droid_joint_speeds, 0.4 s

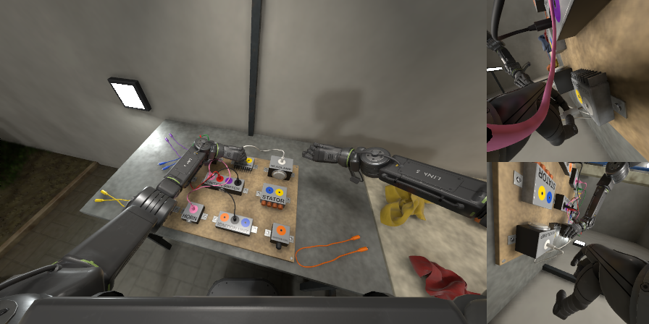R joints 64 73 -87 103 -34 13 36, 567 -271 164, 86 6 -50, -6 100 0, 32, tips 13 9 91, 13 70 91, 6 36 62, -8 34 55, -18 33 50. L joints 45 8 -34 45 -83 58 24, 652 3 63, 72 -50 -48, 57 82 0, 1, tips 15 -29 90, 15 -48 91, 5 -37 53, -9 -35 47, -18 -35 43. Torso joints 822. Base. Head 0 50. Camera 132 -2 622, 64 0 -77, 0 -100 0

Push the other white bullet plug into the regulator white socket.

[0.00, 0.00, 0.00, 0.00, 0.00, 0.00, 0.00, 0.61, 0.000, 0.000, 0.000, 0.000, 0.000, 0.000, 0.000, 0.000, 0.000, 0.000, 0.000, 0.000, 0.000, 0.000, 0.000, 0.01, -0.01, 0.00, -0.04, 0.01, 0.00, -0.03, 1.00, 0.000, 0.000, 0.000, 0.000, 0.000, 0.000, 0.000, 0.000, 0.000, 0.000, 0.000, 0.000, 0.000, 0.000, 0.000, 0.000, 0.000, 0.000, 0.000, 0.00, 0.00]
